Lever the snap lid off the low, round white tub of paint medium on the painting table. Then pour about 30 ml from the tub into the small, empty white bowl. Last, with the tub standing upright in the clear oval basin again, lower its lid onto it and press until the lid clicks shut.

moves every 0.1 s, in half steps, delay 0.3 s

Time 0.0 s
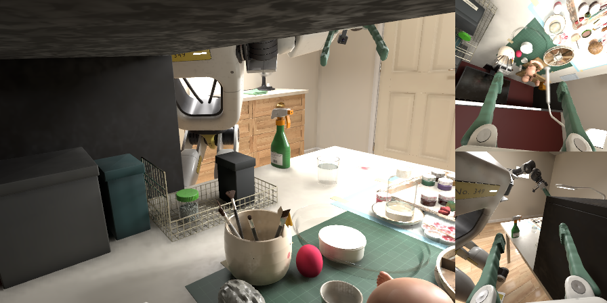C516 R419502494600507498500474404124e309528559 L577498444483573434595495471124e626455558

hold
L497506495
L494518485500502500497
L486538467502504501500
L480560449502506501497
L473574436502508501500
L472578434503508500500
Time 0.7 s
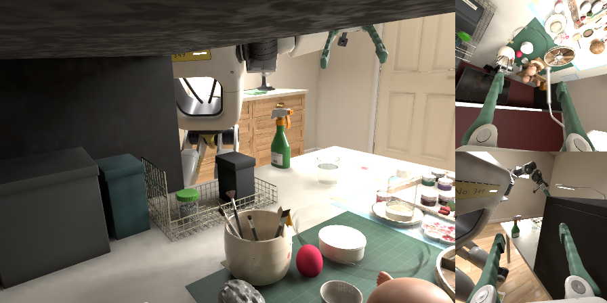C516 R419502494600507498500473404124e309528559 L576502440482574435595496469121e627456553

L470580433503510500500
L471582431500510500495
L470580430500508500500
L471578431500508500497
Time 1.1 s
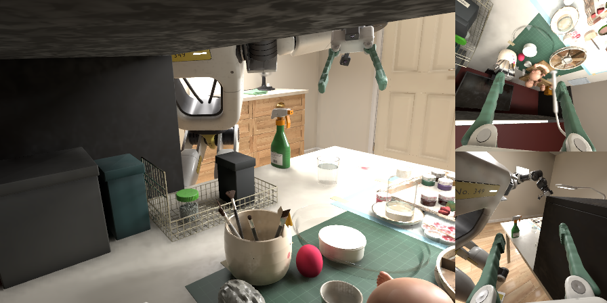C516 R419502494600507498500474404124e309528559 L571516428478575437593497464118e628461540

L471580431502508501500
L471582431502508501500
L470580430500508500500
L471578431500508500495
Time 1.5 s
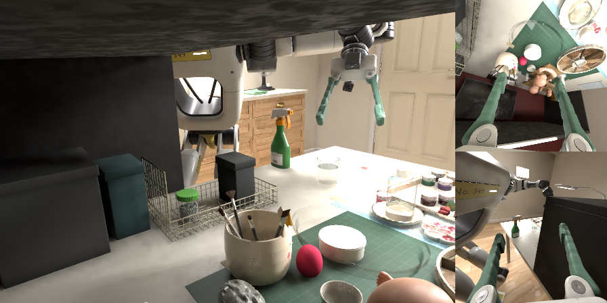C516 R419502494600507498500474404124e309528559 L565534413473575440590498457110e628473522

L472578434500508500500
L472576434500508500500e462554437
L477562447500506500500
L484540463500504500500
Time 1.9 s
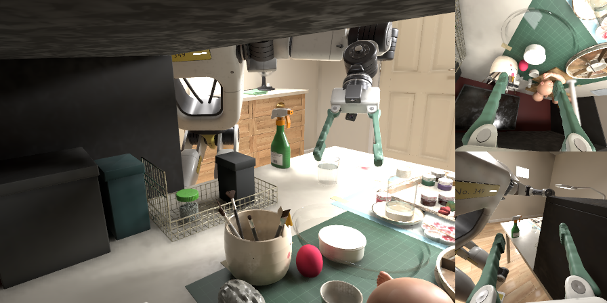C516 R419502494600507498500474404124e309528559 L558551398469576443587500451105e623487507

L493520481
hold
L501500498
hold
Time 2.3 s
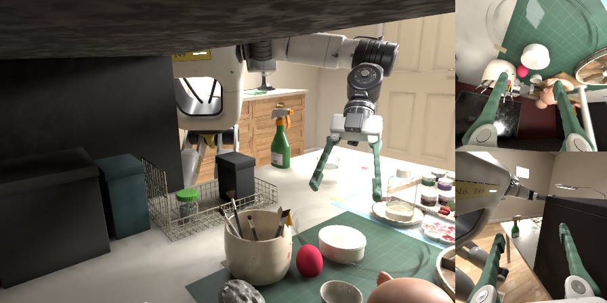C516 R419502494600507498500474404124e309528559 L554563388466577446585500447105e616497496

hold
L498506496
L496516492
L492538485
L489558475
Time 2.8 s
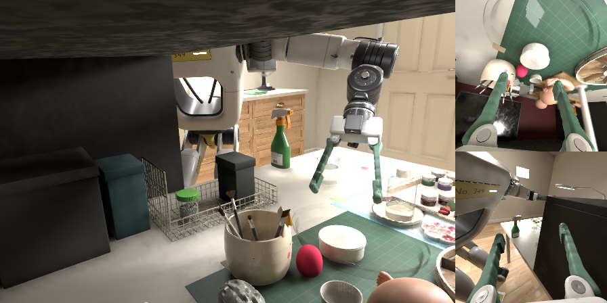C516 R419502494600507498500474404124e309528559 L554564388466576445585500447105e615498496

L488564471
L489560475
L494548485
L496536492500500500472
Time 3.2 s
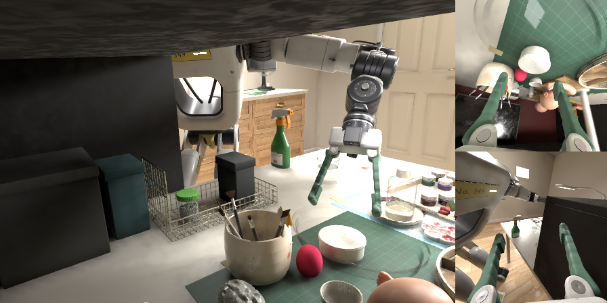C516 R419502494600507498500474404124e309528559 L553571384466577445585500447105e612502493

L498522496
L498512499
L500504500
hold
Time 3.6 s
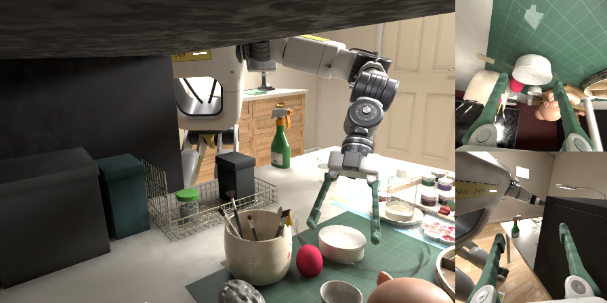C516 R419502494600507498500474404124e309528559 L551582381466577446585500447104e608507490

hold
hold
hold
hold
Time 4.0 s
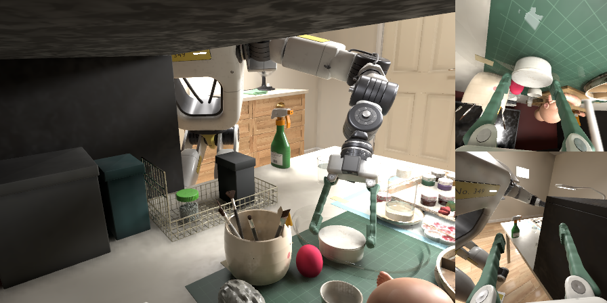C516 R419502494600507498500473404124e309528559 L551583380466577446585500447090e608508489

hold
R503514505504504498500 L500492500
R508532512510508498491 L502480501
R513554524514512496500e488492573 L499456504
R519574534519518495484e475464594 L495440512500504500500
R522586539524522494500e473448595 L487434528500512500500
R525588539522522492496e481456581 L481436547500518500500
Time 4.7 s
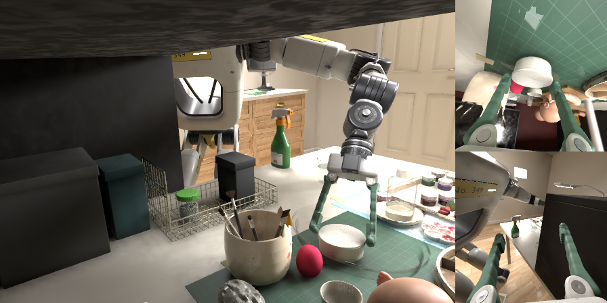C516 R420505495600506496497477403124e310529563 L551582380466577446585500447090e608507489

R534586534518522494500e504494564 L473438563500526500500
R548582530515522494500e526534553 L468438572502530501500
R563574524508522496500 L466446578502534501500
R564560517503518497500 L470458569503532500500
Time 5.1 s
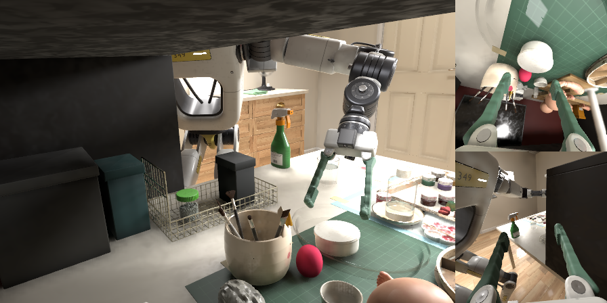C516 R425523503598504482483493402104e305521581 L548568386462576448581500441092e612501492

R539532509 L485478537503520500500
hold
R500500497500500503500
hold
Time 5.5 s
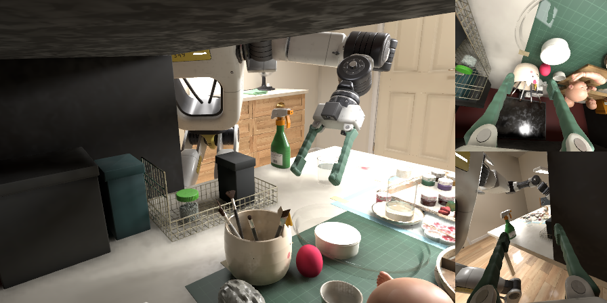C516 R437538508595501468468500405104e313533592 L542557402452577457566499425077e617494498

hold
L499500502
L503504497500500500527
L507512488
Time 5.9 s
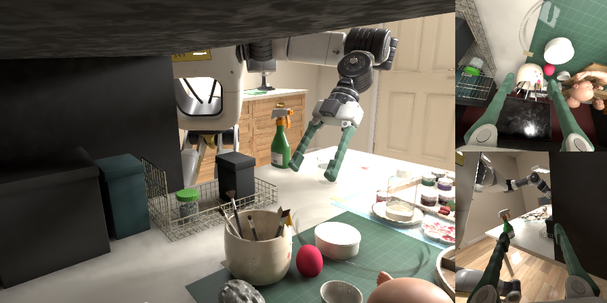C516 R438540508594502467467500406104e315534592 L541556403451577459564500423077e617494498

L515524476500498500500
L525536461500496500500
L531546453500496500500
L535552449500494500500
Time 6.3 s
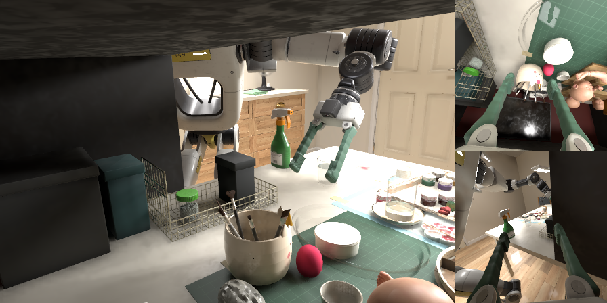C516 R438539509594502467467500406104e315534592 L542557402451577459563500423077e617494497

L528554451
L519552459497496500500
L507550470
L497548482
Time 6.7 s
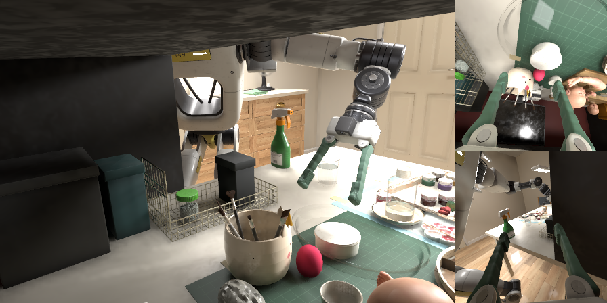C516 R438539509594502467467500406104e315534592 L548566393451577459566501425104e613499493

L492544488
L494538495
L497528497
L498516499
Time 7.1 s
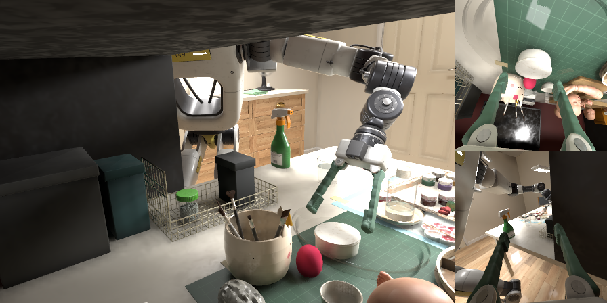C516 R438539509594502467467500406104e315534592 L550577386452576457567500425104e609505489

L498508499
L500504500
hold
hold
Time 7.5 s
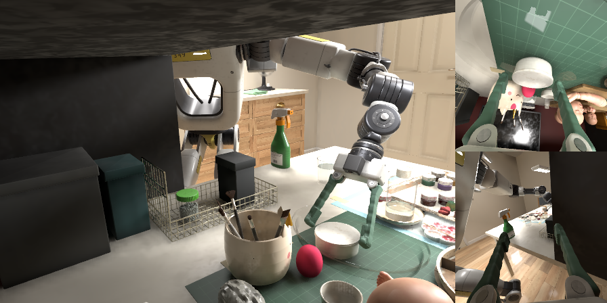C516 R438539509594502467467500406104e315534592 L549584385452576457567500426104e607508488

L500500500500498500473
hold
hold
hold
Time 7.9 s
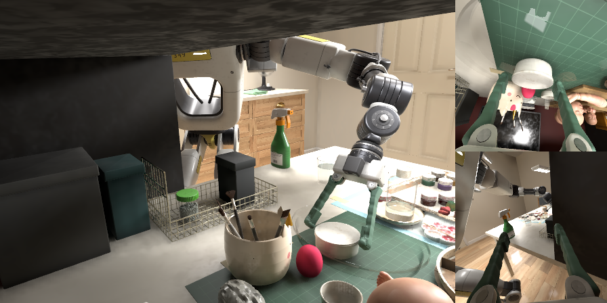C516 R438539509594502467467500406104e315534592 L549584385452576457567500426104e607508488

hold
hold
hold
hold
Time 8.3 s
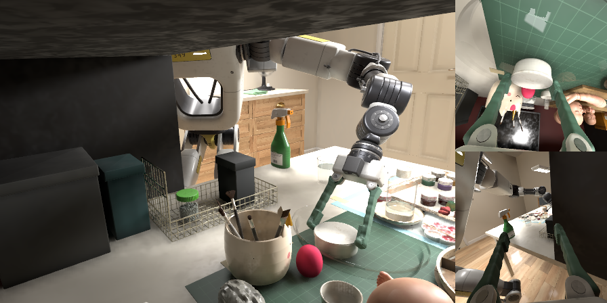C516 R438539509594502467467500406104e315534592 L549584385452576456568500426089e607508488

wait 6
L500490500
L500478500
L499460502500502500500
R502500501 L496446507500504500500
R509506502500502500500 L492438522501508498500
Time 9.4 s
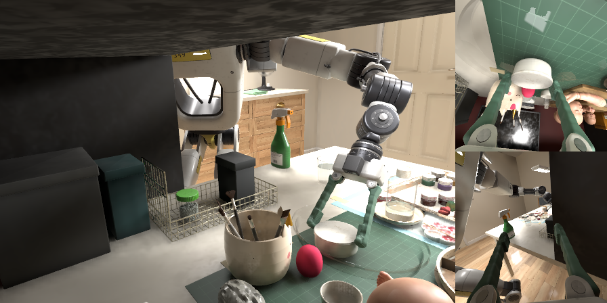C516 R438539508594502467467500406104e315534592 L549583385452576456568500426088e607508488

R516512503500504500500 L485438540500514500500
R528522508498508499500 L478438557502520501500
R541530511500510497500 L472440568502526501500
R550534508500512497500 L469444574502530501500
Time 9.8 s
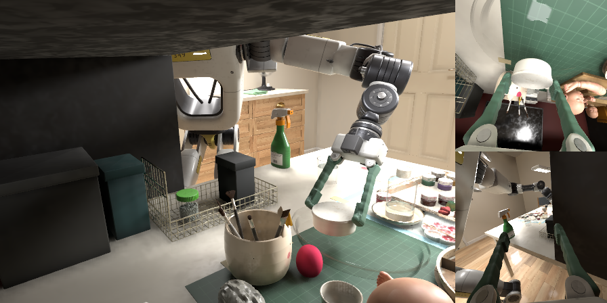C516 R440540509594502466466500406104e315535592 L548571388451577458565499424088e610503489

R554532504500512500500 L468450575502532501500
R558524494500512500500 L469456574502534501500
R561512483500514500500 L471462572502536501500
R566502474502514501500 L471466572502536501500
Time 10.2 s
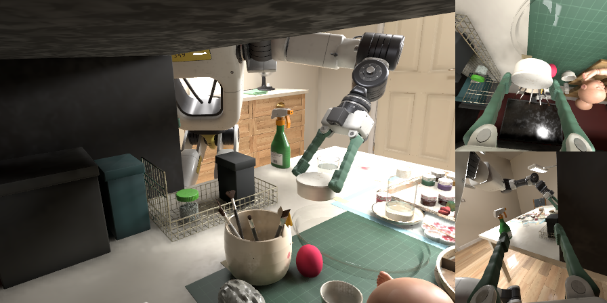C516 R449547510591500459459500409104e324544598 L542559402444577468549499413088e615497494

R568496469502514501500 L469468574502538501500
R570494467500514500500 L471470572502538501500
R565496469500514500500 L472472568502536501500
R544496479502510501500e561526496 L480480549500526500500
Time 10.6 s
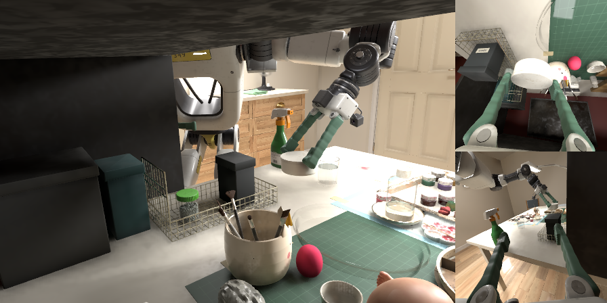C516 R463549506587500450450500413104e341557601 L535551418438577483526499403088e617493497

R522498490e520510488 L489490525501514498500
R510498495500502500500e500504487 L493494512502508501500
R508500494500502500500e499504486 L494496510502506501500
R518488494498502499500e477506452 L495496512500506500500
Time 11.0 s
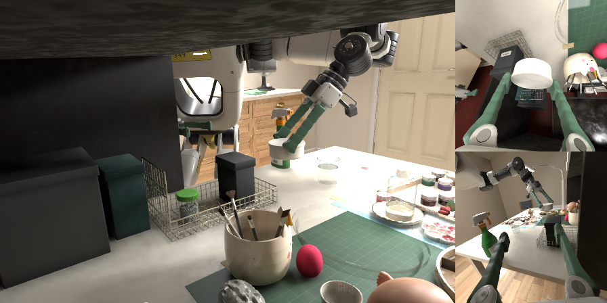C516 R475548501582500443443500418104e361566600 L531546430436577497504499400088e617491496

R526478493497500497500e451504406 L495496512500506500500
R518490494498500499500e435494382 L494496510500506500500
R501510496502504501500e429480383 L494496510500506500500
R497516497e445476391 L495496512500506500500
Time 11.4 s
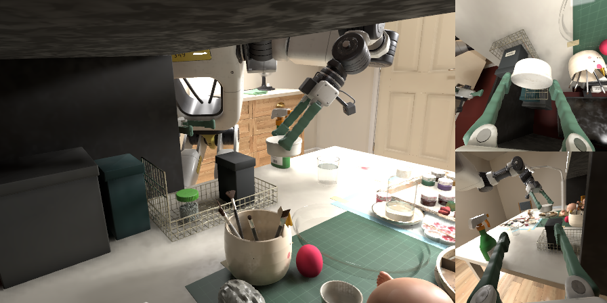C516 R478546500581499442442500419104e359567595 L530545433436577500500500400088e616491495

R505506497500504500500e473482399 L497494513500506500500e500490500
R512498495e492486401 L497496513502506501500e502488501
R511500496502502501500e497482404 L497494510500504500500
R511504493502502501500e505478397 L494496516500508500500
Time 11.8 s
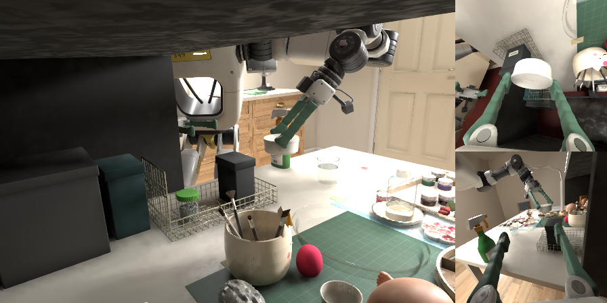C516 R479547499580499441441500420104e346564571 L528544435436577503496500400088e616491495

R523502485502504501500e530478381 L488494529500514500500
R534502479500506503500e552484382 L484492541502520501500e497492495
R542500475499506502500e564488405 L483492548500522500500e498486493
R547500469500504500500e564496434 L479492559500528500500e496484492
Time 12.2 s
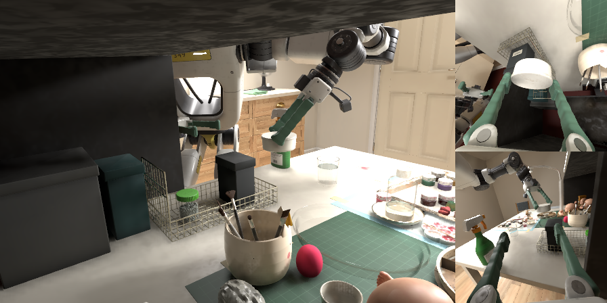C516 R481547497579499439439500421104e345560549 L527543438436577506490500400088e616489495

R551498462e562494442 L473492569500532500500e495480488
R552498457e557490448 L472492573502534501500e492480485
R553498456e552490457 L472492576502536501500e489478483
R550500459e547492466 L472492573502536501500e487482478
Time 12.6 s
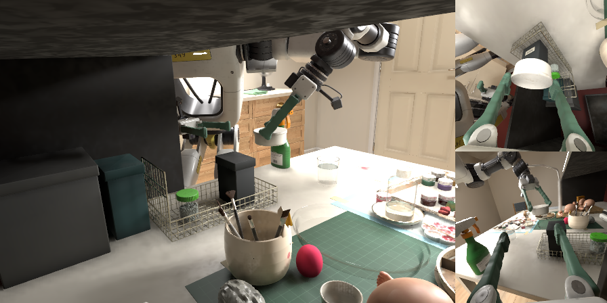C516 R491547491577499437437500423104e357557528 L523542450438577518472499404088e616486494

R545500462e540492471 L475492567500532500500e485484477
R533500470e531492479 L482494553501524498500e489486483
R521500481e520494486 L489496532503516500500e492490488
R509500492e511496493 L496498515502508501500
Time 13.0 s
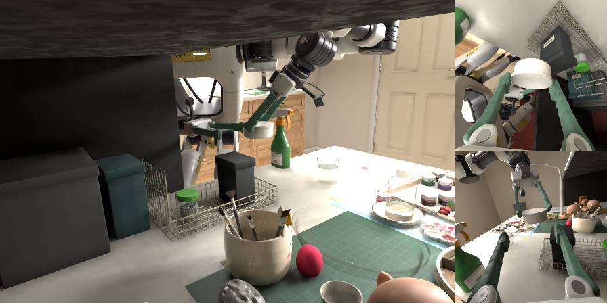C516 R502547482577499436436500423104e368555519 L517540466445577533448499414088e614482490

L499498504
R500500500
hold
R501500498
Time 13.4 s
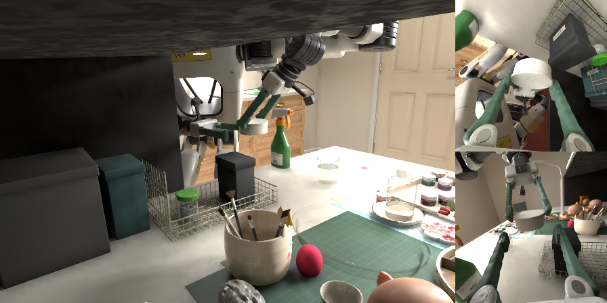C516 R506547478577500436436500423104e373554515 L514539472449576539440500420088e612480487

R508498494
R519498487
R533500476
R544500466
R544500464
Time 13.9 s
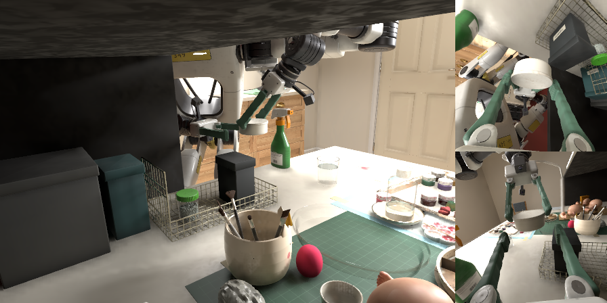C516 R507547478577500436436500423104e373554515 L514539472448576539440500420088e612480488

R539500470
R524500481e523490485
R511500491
R504500495
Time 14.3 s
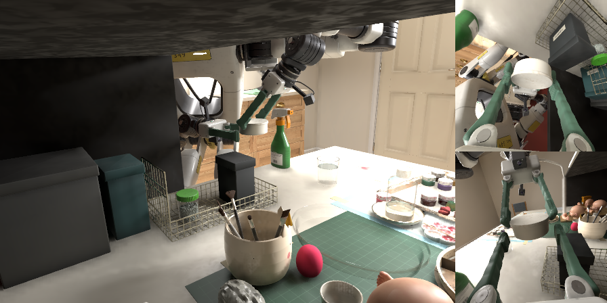C516 R515547472577500436436500423104e381553512 L514539472448576539440500420088e612480488

hold
hold
R502500501500500500464
hold
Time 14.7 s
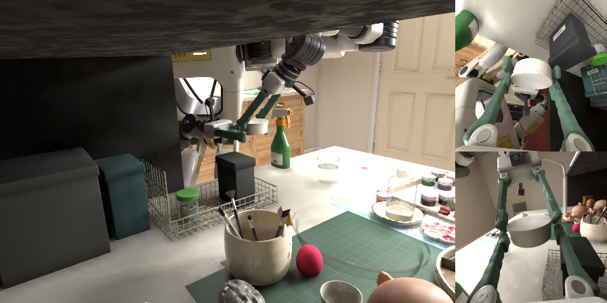C516 R519547469577500436436500423104e384551509 L514539472448576539440500420088e612480488

hold
hold
hold
hold
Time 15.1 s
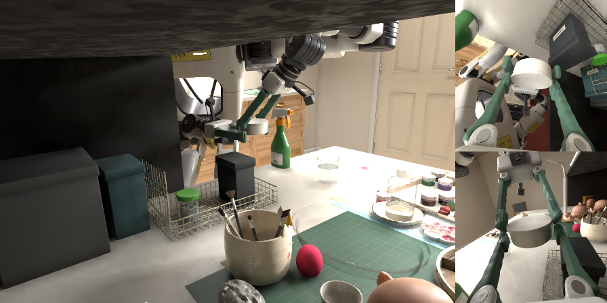C516 R519547469577500436436500423101e384551510 L514539472448576539440500420088e612480488

R500500503
hold
hold
hold
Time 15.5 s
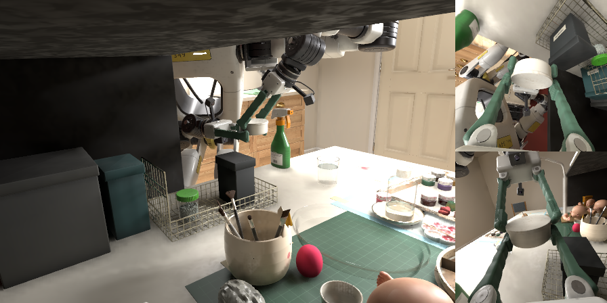C516 R519547469577500436436500423082e384551510 L515539472449576539440500420088e612480488

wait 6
L498498499497500500500
L498498499495500503500
L498496499492500506500
L500494497491500508500
L498492499488500508500
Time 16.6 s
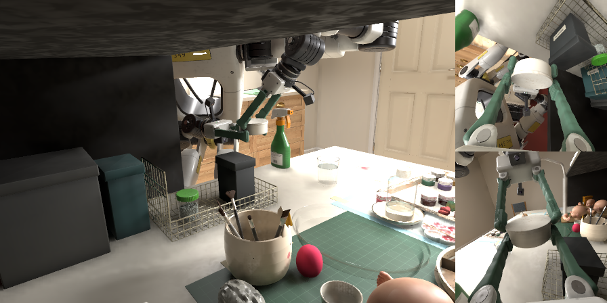C516 R519547469577499436436500423081e384551510 L514539472449577538440500420088e612480488

R502502501504500498500 L498492499487500510500
L497492497488500511500
L497494497489502509500
hold
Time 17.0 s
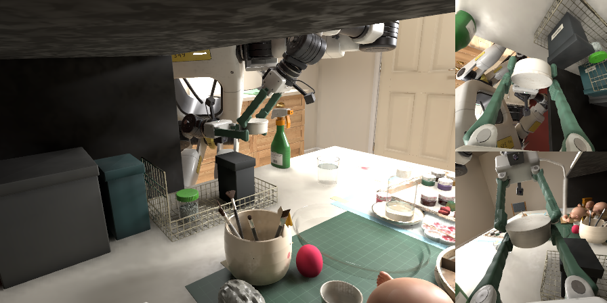C516 R519547469577499436436497423081e384551509 L515539472446577535440495420088e614480490

hold
hold
L498494499492500506500
L498494499491500508500
L497494497489500509500
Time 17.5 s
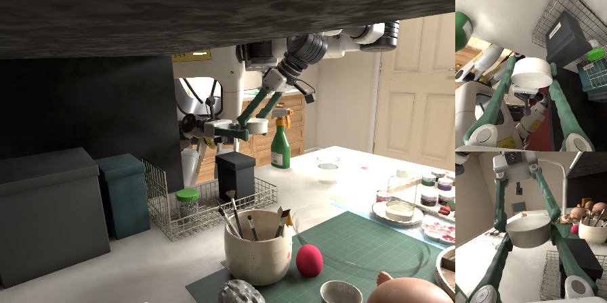C516 R519547468577500436436497423081e384551509 L515538472445577533440492420088e616480492

L497492497488502511500
L498492499488502511500
L498492499488500511500
L500494500
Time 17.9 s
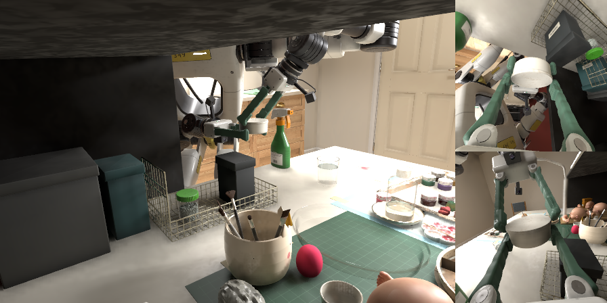C516 R519547468577500436436497423081e384551509 L515538472443576531441488420088e617480495

L500498500496500502500
L498500499497500500500
hold
L500500500
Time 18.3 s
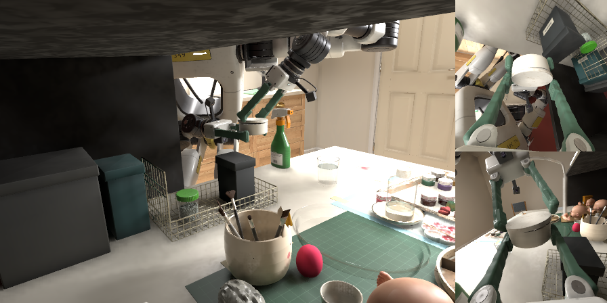C516 R519547469577500436436500423081e384551509 L515536472439575526441480421087e619479499

hold
hold
L498502499503500500500
L498502499505500497500
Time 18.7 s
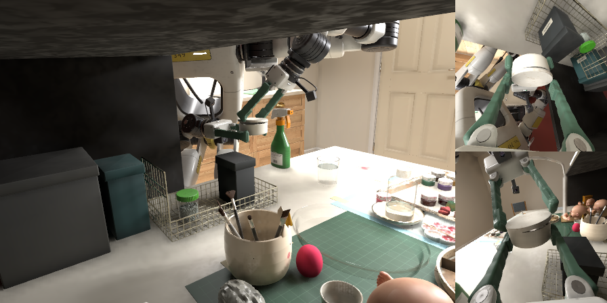C516 R519547469577500436436500423081e384551510 L515536472439575525441479422087e620479500

L498504499507500495500
L498504499507500495514
L500504500505500497500
L500502500
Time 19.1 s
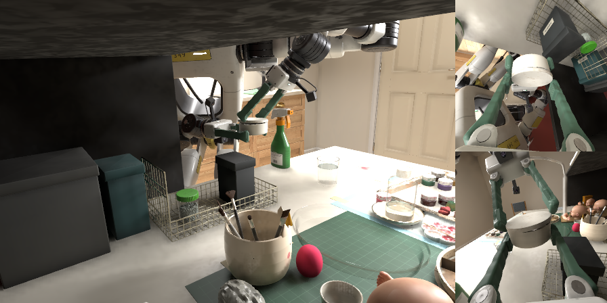C516 R519547469577500436436500423081e384551510 L514537472440575528441482421087e618480497

hold
hold
L500500500503500497500
L500502500505500494500
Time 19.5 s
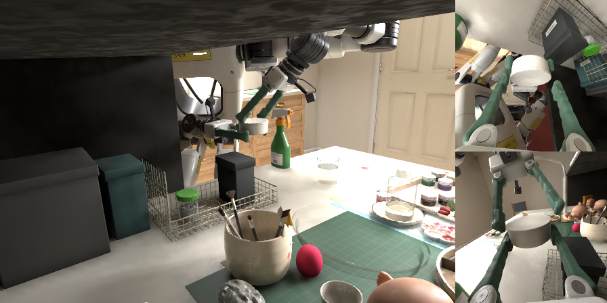C516 R519547469577500436436500423081e384551510 L514537472442576530441486421101e617480496

L500502500509500492500
L500502500513500490476
L500502500512500492500
L499502502509500492500
